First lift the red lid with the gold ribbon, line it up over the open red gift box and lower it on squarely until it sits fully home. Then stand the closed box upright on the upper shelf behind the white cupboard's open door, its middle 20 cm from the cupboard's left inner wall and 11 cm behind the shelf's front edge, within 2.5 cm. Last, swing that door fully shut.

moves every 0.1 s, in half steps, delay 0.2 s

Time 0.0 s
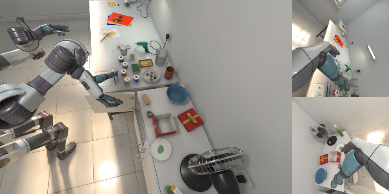C558 R479636344574554541519542411119t521486652i530630654m506630655e401665432 L373651470597516519524469408119t521513652i530370654m506370654e278720488

hold
Ri499500500m500498500
Ri497500500m500476498
Ri494500500m501446482
Ri493500499m502434454
Rm502452449
Rm502479463
Rm501495485
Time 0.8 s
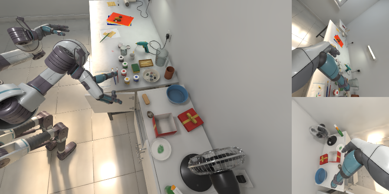C558 R479636344574554541519542411090t521486652i523627654m507565622e401665432 L373651470597516519524469408119t521513652i530370654m506370654e278720488

Rm500498492
Ri499500500m500500494
R512506501494496501500t500503501m500500496e515516491
R532514503486488503500i500496501m500500498e542542476
R554524503478480506500t500508502i500491502m500500497e569568458
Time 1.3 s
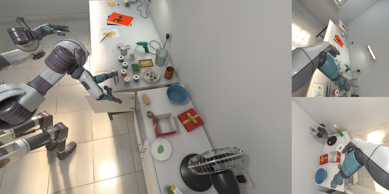C558 R479636344573554541519541411083t521486652i521625654m508554594e401665432 L373651470597516519524469408119t521513652i530370654m506370654e278720488

R569532504472474506500t500501500i500499500m501500500e574580449
R581536505468468507500t500503500i500500499m500500501e560566455
R589538508464464507500t500501500i500502499
R593538510461462508500t500509502i500493501m500500499
R595542510459462508500t500502500i500499500m500501500
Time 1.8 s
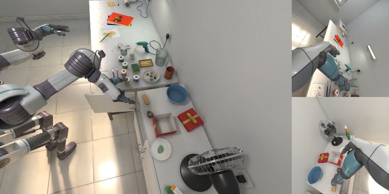C558 R495644345561568541537521409075t522492653i521621655m509554593e416681423 L373651470597516519524469408119t521513652i530370654m506370654e278720488

R599544509461462508500t500503500i500496500m500500501
R599544511461462508500t500501499m500500501
R597544511460462506500t500503500i500497500
R597544511460462506500t500503500i500497500
R597546511458462506500t500506500i500497500
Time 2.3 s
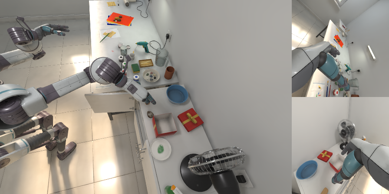C558 R519656347541587529566494425067t522498654i521615655m508554593e426691412 L373651470597516519524469408119t521513652i530370654m506370654e279720488

R598544513458460506500t500509500i500497500
R596546514461460508500t500510500i500497500
R596546514461462508500t500503500i500496500
R596546514460462506500t500502500i500494500
R596546516460460506500t500503500i500496500
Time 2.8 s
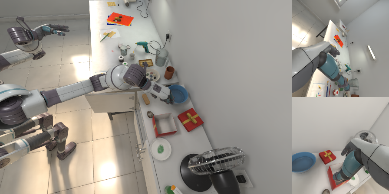C558 R544668349526596506588479458054t522508654i522611655m509554593e436700399 L373651470597516519524469408119t521513652i530370654m506370654e279720488

R596548516460460506500t500506500i500495500
R596548516460462506500t500503500
R594548514460462506500t500504500i500494500
R594548514461460508500
R594548514461460508500t500506500i500494500
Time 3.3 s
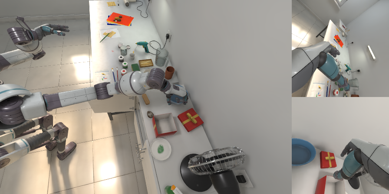C558 R569680352521595478598478499046t522513654i522604655m509554593e445703384 L373651470597516519524469408119t521513652i530370654m506370654e279720488

R592548514462460505500t500508500i500495500
R585552511464464503500t500509500i500495500
R575556505470468503500t499503500i500495500
R562558503476474504500t499503500i500494500
R550554498482480502500t500502499i500495499
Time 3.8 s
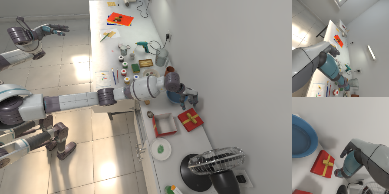C558 R593693353525584452593493537033t522522654i522596655m509554593e454698368 L373651470597516519524469408119t521513652i530370654m506370654e279720488

R534548495490486499500t501510498i501491498m500500497
R519546492496492498500t500501500i500499500m500500499
R512532495t500501500i500499500e500508496
R506514497t500497501i500503501m500500502
R500500500t500499500i500502500m500500501
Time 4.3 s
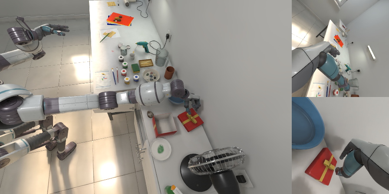C558 R603707351530579446588501548024t522527653i522588654m509554592e458694359 L373651470597516519524469408119t521513652i530370654m506370654e279720488

hold
hold
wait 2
R500500502
hold
hold
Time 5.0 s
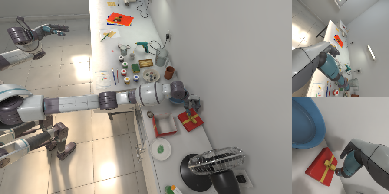C558 R603707351530579446587500549026t521526653i522591654m509554593e458695360 L373651470597516519524469408119t521513652i530370654m506370654e279720488

hold
hold
Re504506482
Re506510471
hold
hold
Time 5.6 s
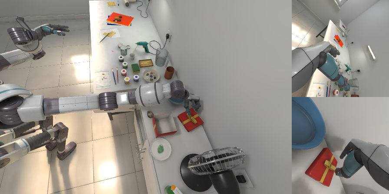C558 R603707352530579446587500549026t521526653i522591654m509554593e458695358 L373651470597516519524469408119t521513652i530370654m506370654e279720488

R500500502
hold
R500500500
hold
hold
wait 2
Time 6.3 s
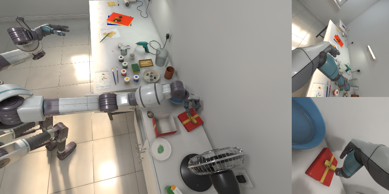C558 R603707352530579446587500549026t521526653i522591654m509554593e458696356 L373651470597516519524469408119t521513652i530370654m506370654e279720488

hold
hold
hold
hold
hold
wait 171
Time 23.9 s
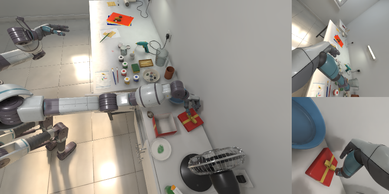C558 R603707352530579446587500549026t521526653i522591654m509554593e458696356 L373651470597516519524469408119t521513652i530370654m506370654e278720488

hold
hold
hold
hold
hold
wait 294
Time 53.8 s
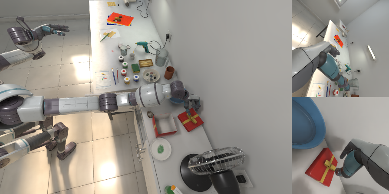C558 R603707352530579446587500549026t521526653i522591654m509554593e458696356 L373651470597516519524469408119t521513652i530370654m506370654e278720488

hold
hold
hold
hold
hold
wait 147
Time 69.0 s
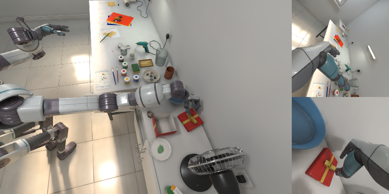C558 R603707352530579446587500549026t521526653i522591654m509554593e458696356 L373651470597516519524469408119t521513652i530370654m506370654e278720488

hold
hold
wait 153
R503514494t500501500
R505530488t500505500i500497500m500500499
R506542481t500501500i499500500m499500500
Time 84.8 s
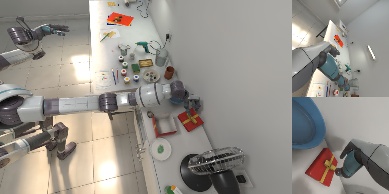C558 R603707352530579446587500549026t521526653i522591654m509554593e458696356 L373651470597516519524469408119t521513652i530370654m506370654e278720488

R508548481t500503500i500497500m500500501
R507544483i500498500m500500501
R505538490t500507499i501493499m500500497
R501528494t500501500i500499500m500501500
R502518496m500500501
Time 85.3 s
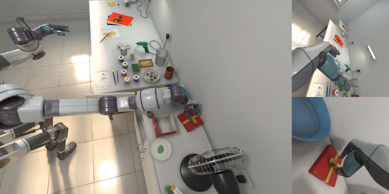C558 R605717348530579446587500549022t522529653i522588654m509554593e458700353 L373651470597516519524469408119t521513652i530370654m506370654e278720488

R500510498t500504500i500496500m500500501
Rt500499500i500500501m500500501
Rt500501500i500499500
Rt500505499i501495499m500500498
Rt500500501i500498500m500501500
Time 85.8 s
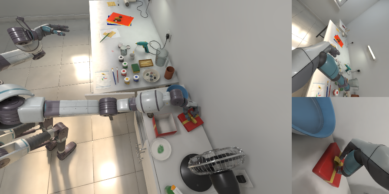C558 R605722347530579446587500549016t522533653i523584655m509554593e458702352 L373651470597516519524469408119t521513652i530370654m506370654e279720488

Rt499502500i500497500m500500501
Rt500502501i500498501m500500501
Rt500504500i500496500
Rt500504500i500495500
Rt500505500i501495500
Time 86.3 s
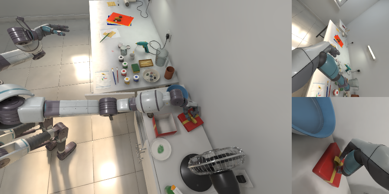C558 R605722347530579446587500549013t521535653i523582655m509554593e458702352 L373651470597516519524469408119t521513652i530370654m506370654e279720488

Ri501495500
Rt500504500i501495500
Rt500505500i501495500
Rt500505498i500495498
Rt501511496i501489496m500500496
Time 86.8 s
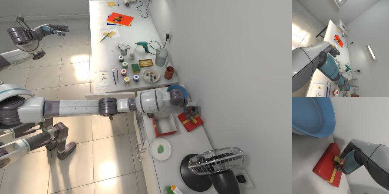C558 R605722347530579446587500549004t522541654i524575655m509554593e458702352 L373651470597516519524469408119t521513652i530370654m506370654e279720488

Rt502517494i503483494
Rm500500496
Rm500500496
Rt501517495m500500496
Rm500500496
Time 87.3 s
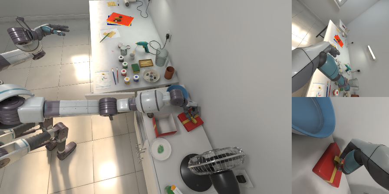C558 R605722347530579446587500549001t522542653i525573655m509555588e458702352 L373651470597516519524469408119t521513652i530370654m506370654e279720488

R500500500498500502500
Ri502484494m500500496
hold
Rm500500496
hold
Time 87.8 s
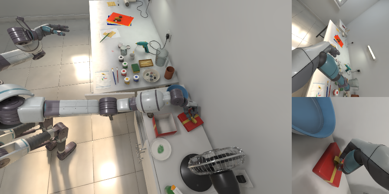C558 R605722347530579446587500549001t522543653i524573655m509555582e458702352 L373651470597516519524469408119t521513652i530370654m506370654e279720488

R500490500m500501498
R498472500
R492448497500502500500
R486428495500504500500
R482418496500506500500
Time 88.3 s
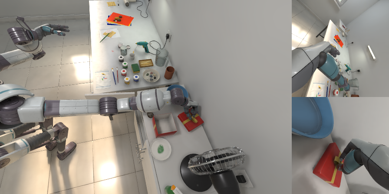C558 R605718347530579446587501549001t521543653i524573655m509556579e458701352 L373651470597516520524469408119t521513652i530370654m506370654e278720488

R477414494500508500500
R469418491500508500500
R459430488500510500500
R446452483500512500500
R432472478500512502500
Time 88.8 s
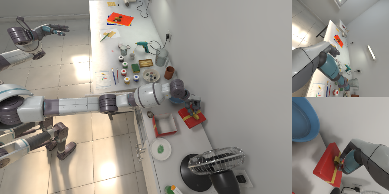C558 R598697345527579444590500543001t521543653i524573655m509556579e459697354 L373651470597516520524469408119t521513652i530370654m506370654e279720488

R419488475500512502500t503516495
R413496472500514502500
R409500472498516502500e471564513
R409498472498516502500
R411500472498516502500
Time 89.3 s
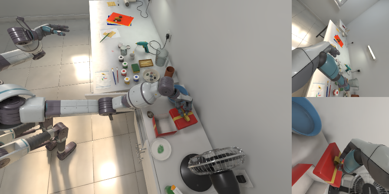C558 R578691338522579443594499534001t521543653i524573655m509556579e453711357 L373651470597516520524469408119t521513652i530370654m506370654e279720488

R417504471498514504500
R430510476498512504500
R444514483500510502500
R463520487
R479524492498504504500
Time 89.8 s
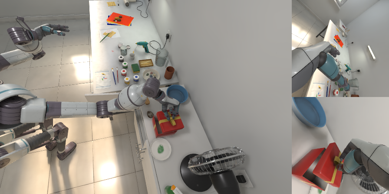C558 R556691332515579440597499523001t521543653i524573655m509556579e446726358 L373651470597516519524469408119t521513652i530370654m506370654e278720488

R490518495
R496510498
hold
hold
hold
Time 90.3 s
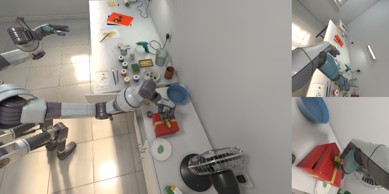C558 R552695330513579440598501521001t521543653i524573655m509556579e443731358 L373651470597516519524469408119t521513652i530370654m506370654e278720488

hold
R500502504501502492500
R499502506503506486500t504516495
hold
R500502502
hold
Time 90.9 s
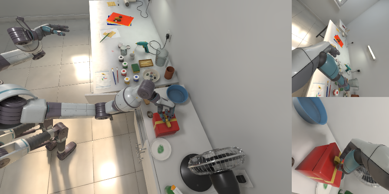C558 R552696331516579440598494519001t522543653i524573655m509556579e442733358 L373651470597516519524469408119t521513652i530370654m506370654e278720488

hold
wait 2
R500500498500498500500
R500502498500496502500
R498506498
R500510500
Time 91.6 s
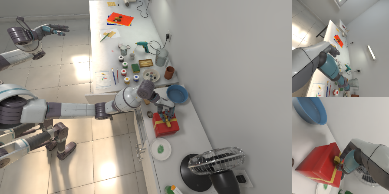C558 R552696331516578440598495520002t522543653i524573655m509556579e441734358 L373651470597516519524469408119t521513652i530370654m506370654e278720488

R500512500
R500510500
R500510500
R500510500
R500512500
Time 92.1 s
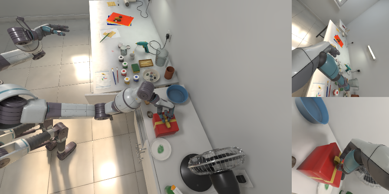C558 R552698331516579440598495520002t522543653i524573655m509556579e440735358 L373651470597516519524469408119t521513652i530370654m506370654e278720488

R500512500
R500512500
R500512500
R500512500
R500510500
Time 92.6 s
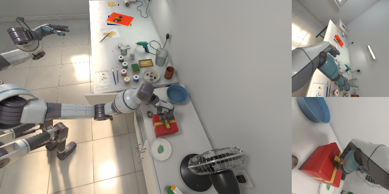C558 R552702331516579440598495520002t522543653i524573655m509556579e439737357 L373651470597516519524469408119t521513652i530370654m506370654e278720488

R500510500
R498512500
R498512500
R500512500
R502500500
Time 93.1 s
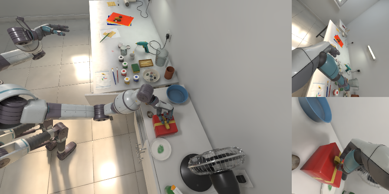C558 R552704331516579440598495520001t521543653i524573655m509556579e438739357 L373651470597516519524469408119t521513652i530370654m506370654e278720488

hold
hold
R498500500
hold
hold
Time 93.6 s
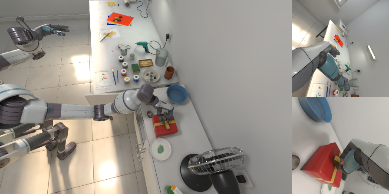C558 R552704331516579440598495520001t522543653i524573655m509556579e438739357 L373651470597516519524469408119t521513652i530370654m506370654e278720488

Rt503514496i502486496
Rt501506498i501494498
Rt500499500i500500499
Ri500501500
Rt500499500
hold
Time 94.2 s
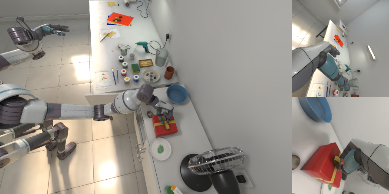C558 R552704331516579440598495520003t522542653i524574655m509556579e438739357 L373651470597516519524469408119t521513652i530370654m506370654e278720488

Rt501498500i500501500
Rt500493500i499506499m500500502
Rt500491500i498510499m500497505
Ri499507500m500499509
Rm500500505
Rt500499500m500500503
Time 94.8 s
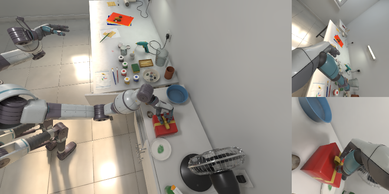C558 R552704331516579440598495520014t521534653i523583654m509554582e438739357 L373651470597516519524469408119t521513652i530370654m506370654e278720488

Rt500499500i500501500m500500503
R500486502t500496500i499504500
R499468506500502498500t500495500i499505500m500500503
R490458505503504490500i499503500m500500503
R484460505504508482500m500500503
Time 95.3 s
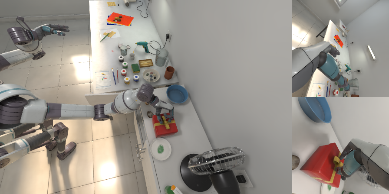C558 R552702331516579440598495520021t521530653i522587655m509554589e438738357 L373651470597516520524469408119t521513652i530370654m506370654e278720488

R476474500507514471500
R472488496509520461500
R467500495512522455500
R463504495514522453500
R463504493516520450500
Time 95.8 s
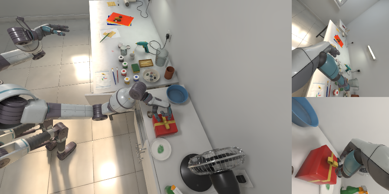C558 R547695331529577443595470508024t521527653i522589655m509554592e434742359 L373651470597516520524469408119t521513652i530370654m506370654e278720488

R463504491518518450500
R463504491520514450500
R465502491522512452500
R467504491524508454500
R467506489526506456500e433546496
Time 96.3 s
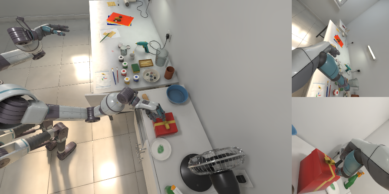C558 R538695330553568450573433486024t521527653i522589655m509554592e416759361 L373651470597516520524469408119t521513652i530370654m506370654e278720488

R469510489529504459500e443548463
R473514488531502461500e452548436
R477516488533498465500e457542427
R477516488535496469500e462536429
R477512488538496473500e468528435
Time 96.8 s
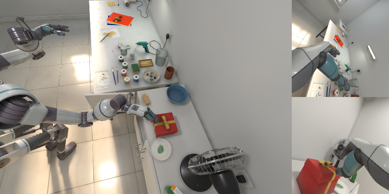C558 R531696328576555465543418463024t521527653i522589655m509554592e400772355 L373651470597516519524469408119t521513652i530370654m506370654e278720488

R479510488540494474500e473522440
R483510489544494478500e477514466
R485510489547494482500e482510476
R487508489549494488500e489506489
R489506489549494490500e495504486
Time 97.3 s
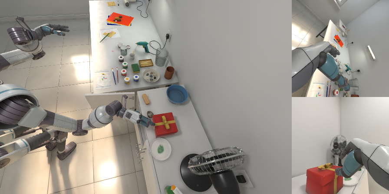C558 R526699327589544489527429435024t521527653i522589655m509554592e392779340 L373651470597516519524469408119t521513652i530370654m506370654e278720488

R491506491550496494500e502500496
R493508491550498498500e509498493
R493510493550498500500e509494511
R495516492548498502500e506496518
R495532494544502498500e490504499
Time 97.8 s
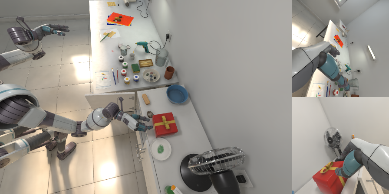C558 R524701325592537512526463411024t521527653i522589655m509554592e391780337 L373651470597516519524469408119t521513652i530370654m506370654e278720488

R495552494540506494500e469514473
R498564498533508491500e456520458
R498562500525510490500e456518452
R500544500515506493500e471512462
R500518500e488506483
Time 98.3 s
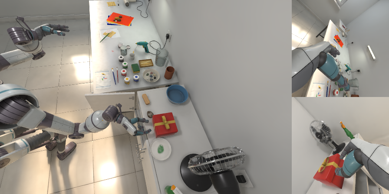C558 R523712324594526521523496403024t521527653i522589655m509554592e386782334 L373651470597516519524469408119t521513652i530370654m506370654e278720488

R500502500500500500500e500502496
hold
R500500500
Rt500494501i500508500m499501504
Rt499474502i500528497m498512524
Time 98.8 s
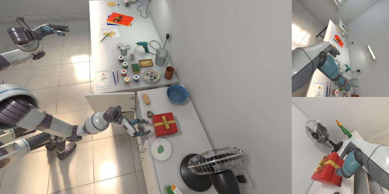C558 R523715324595523520521500402024t521527653i522589655m509554592e382783329 L373651470597516519524469408119t521513652i530370654m506370654e278720488

Rt500449493i502552487m497548545
Rt499445483i506553481m497589537
Rt500457479i508541480m497586516
Rt499476482i506521487m501553496
Rt501489490i503510493m501521494
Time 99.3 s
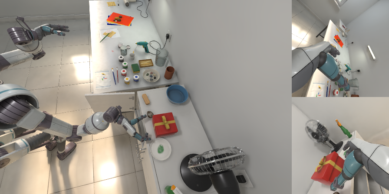C558 R523715324595523520521500402119t521472645i526645641m505619642e382783329 L373651470597516519524469408119t521513652i530370654m506370654e278720488

Rt501496495i501503497m502511494
Rm501508496
hold
R506502501t500504502i500497504m500497504e505498488
R520508504t500501501i500499501m500500501e512496479
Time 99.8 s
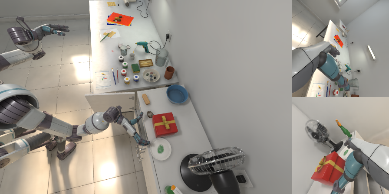C558 R523715324595523520521500402119t521456630i530659630m506659632e382783329 L373651470597516519524469408119t521513652i530370654m506370654e278720488

R535516507t500504503i500497502m500498501e519494486
R545520510i500498502m500498502e524492500
R551520512t500504504i500496504m500495505e525490508
R551518512t500504505i500496504m500495505e527490510
R547514512t500504506i500495505m500494505e527490510
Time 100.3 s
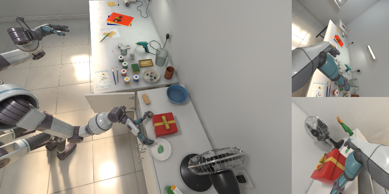C558 R531719326595523520521500402119t521460633i530656634m506657635e385782327 L373651470597516520524469408119t521513652i530370654m506370654e278720488

R543512510t500504504i500495504e527490508
R535508507t500504502i500495504m500496503e523490506
R529504506t500503502e518492504
R518502504t500501500i500499500m500499500e512494503
Rt500502501i500498501m500499500
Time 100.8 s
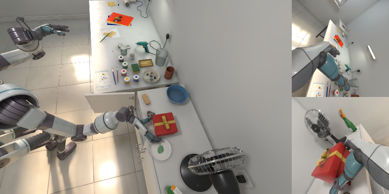C558 R542722329595523520521500402119t521466640i530649640m506649642e392779329 L373651470597516520524469408119t521513652i530370654m506370654e278720488

Rt500502501i500497501m500498500
Rt500503502i500497502m500498501
Rt500503501
Rt500497498i500503499m500501500
Rt500500499i500500502m500498503
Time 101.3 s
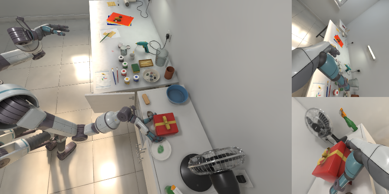C558 R544722329595523520521500402119t522470642i530645642m506647642e394778329 L373651470597516520524469408119t521513652i530370654m506370654e278720488

Rt500503502i500496504m500495505
Rt501508505i500491507m500491507
Rt501510506i500499500m500489507
Rt500509506m500489507
Rt500501501i500501499m500493503
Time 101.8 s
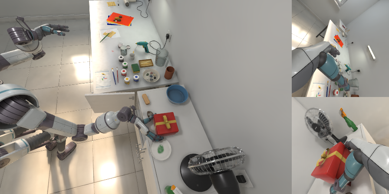C558 R544722329595523520521500402119t521474645i530641647m506641648e394778329 L373651470597516519524469408119t521513652i530370654m506370654e278720488

Rt500497497i500493504m500501498
Rt500498497i500491505
Rt500504501i500487507m500498501
Rt500507503m500495503
Rt500507502i500493503
